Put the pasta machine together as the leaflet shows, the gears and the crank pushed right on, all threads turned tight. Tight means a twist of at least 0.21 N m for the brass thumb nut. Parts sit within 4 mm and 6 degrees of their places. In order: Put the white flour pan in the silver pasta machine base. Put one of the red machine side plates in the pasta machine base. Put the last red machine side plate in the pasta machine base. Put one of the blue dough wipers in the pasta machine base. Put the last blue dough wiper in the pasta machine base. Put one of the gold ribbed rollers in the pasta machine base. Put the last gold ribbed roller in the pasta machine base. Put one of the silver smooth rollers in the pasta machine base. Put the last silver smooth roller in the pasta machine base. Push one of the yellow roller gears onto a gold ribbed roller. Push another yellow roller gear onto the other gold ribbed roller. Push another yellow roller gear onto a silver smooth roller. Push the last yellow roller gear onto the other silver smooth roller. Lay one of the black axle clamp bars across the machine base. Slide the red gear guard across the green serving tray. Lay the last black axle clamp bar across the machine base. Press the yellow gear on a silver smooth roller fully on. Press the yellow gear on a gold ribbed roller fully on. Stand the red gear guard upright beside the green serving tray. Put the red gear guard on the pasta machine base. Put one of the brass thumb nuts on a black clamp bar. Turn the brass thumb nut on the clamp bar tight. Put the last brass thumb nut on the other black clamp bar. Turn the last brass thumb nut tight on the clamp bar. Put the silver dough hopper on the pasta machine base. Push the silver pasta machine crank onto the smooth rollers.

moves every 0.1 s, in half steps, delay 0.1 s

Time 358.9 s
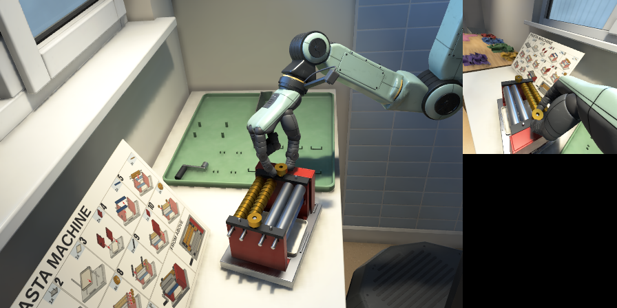C536 R509640427510593464406497466010t520535648i521575650m508554576r486552567e606629468

Rt501506499i501493498
Rt500499500i500499500
Ri500501500
R500502500502498501500t500499500
R501500498511494505500i500501500
R502498494521490507500t500499500i500501500
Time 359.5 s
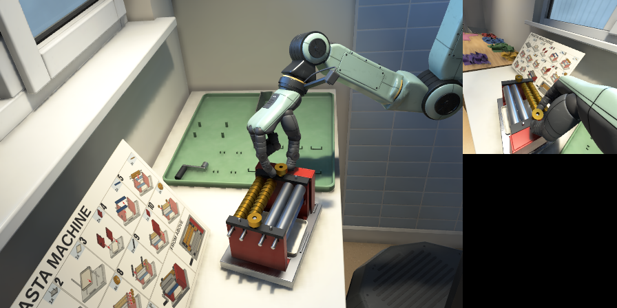C536 R509640427510593466407497465013t520534648i521577650m508554576r486552567e606629468

R504496491532486511500t500497500i500502500
R505496489539480516500t500498500
R504496491535482514500t500499500
R502498494527488509500i500502500m500499505r500498505
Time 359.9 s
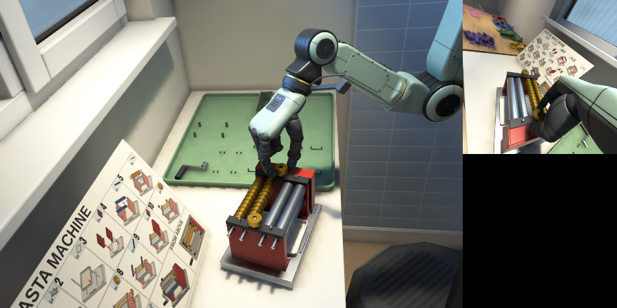C536 R509640426503600491412498453016t520532648i521579650m508554576r486552567e604628465

R501500498514494503500i499502500m500498509r500499506
R500500500504498502500t499500501m500498509r500499506
Rm500498505r500499506
Rm500499504r500498505
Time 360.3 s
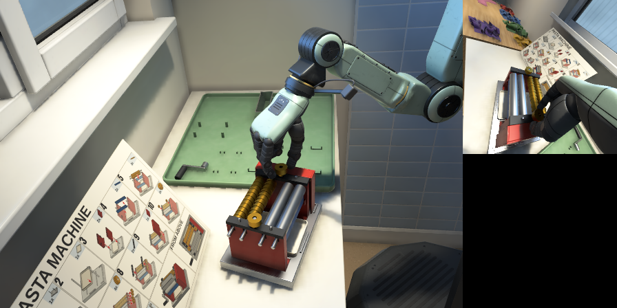C536 R509640426500600500414500449016t520531649i520581650m508551585r486550575e604628464

R504498500m499500503r500498505
R525498497
R541500495m500501502
R520500498m500501502
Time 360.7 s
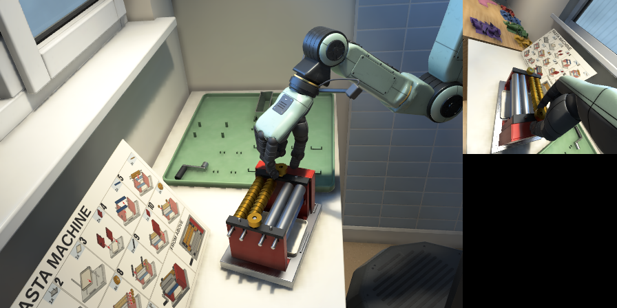C536 R512639425500600500414500449018t519532649i519586651m508551588r486548579e605628464

R491500505i501493499m500501501
R478502517i501492498
R480500528i500492498
R493500534
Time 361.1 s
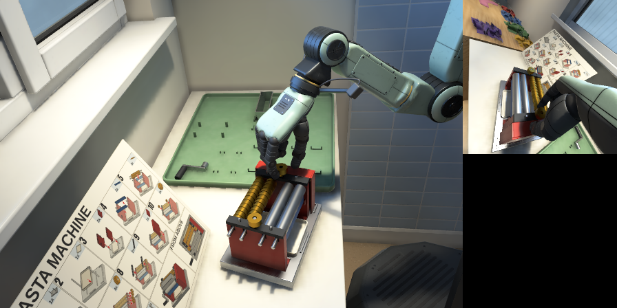C536 R511640427500600500414500449018t519531649i521585650m508552589r486548580e606628464

R501500529i500492499
R478500502
R450500473i501492499
R468500472i500498500
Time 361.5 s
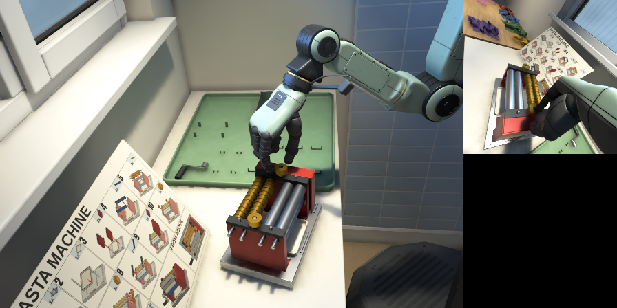C536 R507639429500600500414500449015t519531649i520578650m508552589r486548580e603628465

R507500483i499503500
R524500484t502503499
R523500475t505503499i500503500
R509500467t506504499
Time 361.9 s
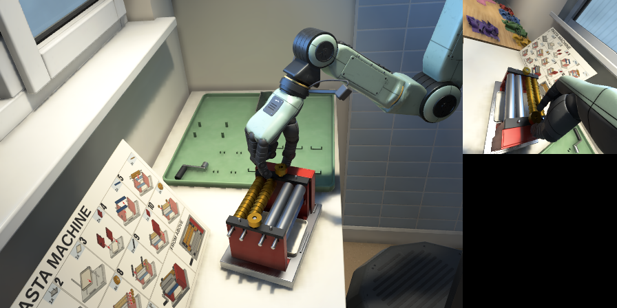C536 R507640425500600500414500449019t516528649i520580650m508552589r486548580e601627463

R500500470
R524500499t504507499
R551500529t502507499
R533500531t499502500
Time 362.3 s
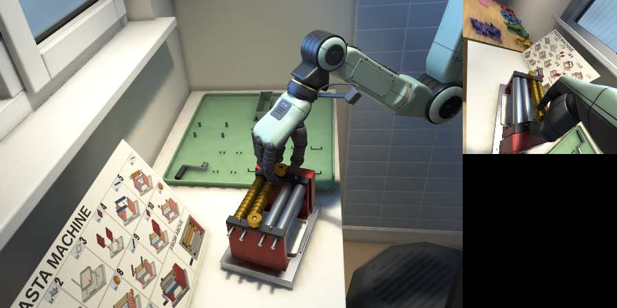C536 R512640422500600500414500449015t522532648i521581650m508552589r486548580e603628463

R494498519t498499500
R475500520t498498501i499497500
R475500529
R492500536i498495499
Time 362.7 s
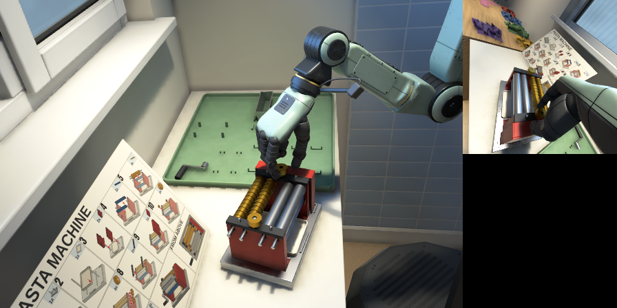C536 R511640427500600500414500449018t520532649i521585651m508552589r486548580e606628464

R503500529i499494499
R477500499i500493499
R447500472i500492499
R466500471i500497499
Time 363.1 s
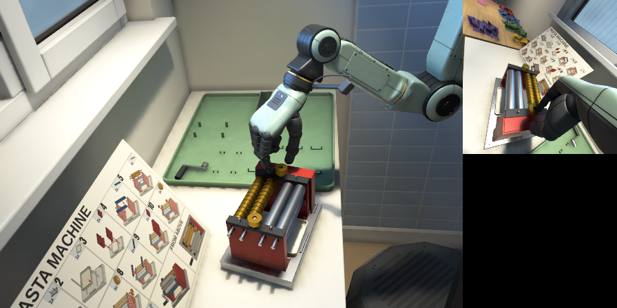C536 R507639429500600500414500449016t520531649i520580650m508552589r486548580e603628465

R507500483i500501500
R527498483i500503500
R524500473t504504499
R507500466
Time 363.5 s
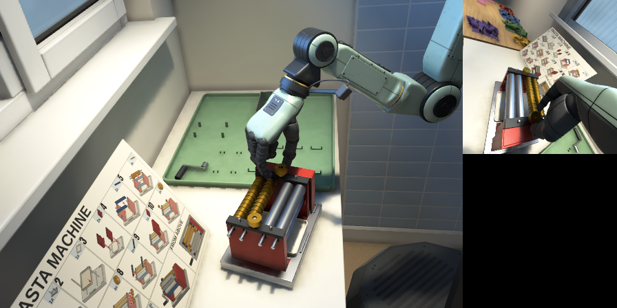C536 R507639425500600500414500449019t516528649i521580650m508552589r486548580e601627463

R499500471t504505499
R524500499t504507499
R551500529t502507499
R533500531t500502499
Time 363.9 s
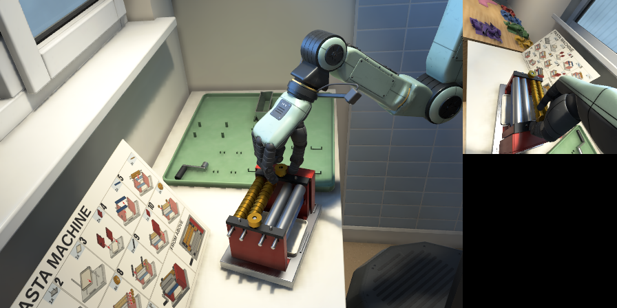C536 R513640423500600500414500449015t521533648i521581650m508552589r486548580e607629464

R495498517t498499500
R475500518t498498501i499496500
R475500529t499498501
R492500536i499494499
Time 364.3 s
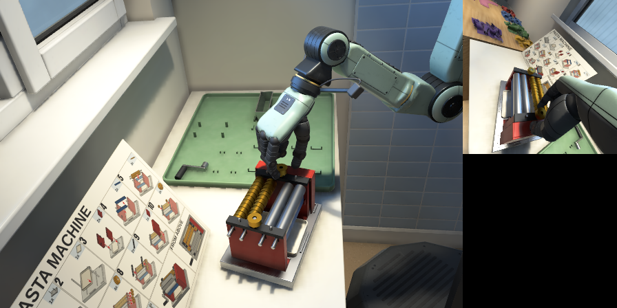C536 R511640427500600500414500449018t520532649i520585651m508552589r486548580e606628464

R501500529
R477500499i500492499
R445500471i500492499
R454500475i500498500
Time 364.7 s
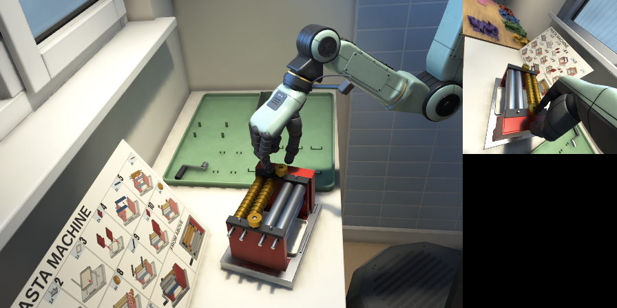C536 R507639429500600500414500449016t520531649i520579650m508552589r486548580e603628465

R482500491i500502500
hold
Rt502505499i500502500
R503500497
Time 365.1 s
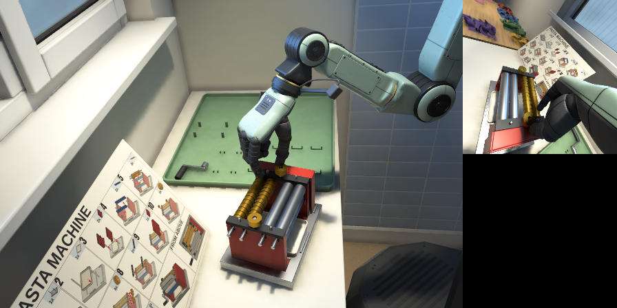C536 R503640427500600500414500449018t518529649i520580650m508552589r486548580e598627463

R513500495t502504499
R525500491
R527500481t504503500
R522498472t506503500
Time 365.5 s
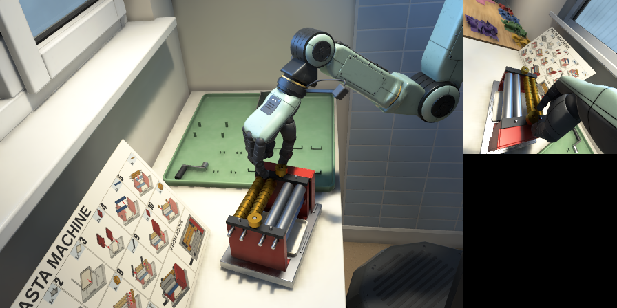C536 R506640426500600500414500449017t515530648i520581650m508552589r486548580e600627463

R507498466t507504500
R500500470t506506499
R524500499t504507499
R550500531t502507499
